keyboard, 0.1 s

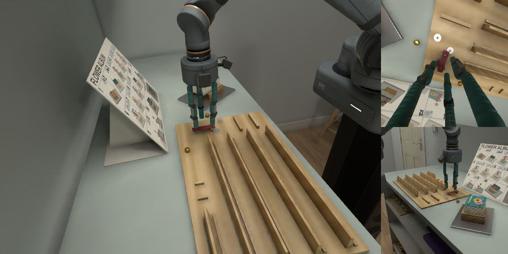R 2 404 608, 0 100 0, 93 0 -36, 44. Camera 461, -5 58 82, 100 9 0

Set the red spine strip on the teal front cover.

> f4
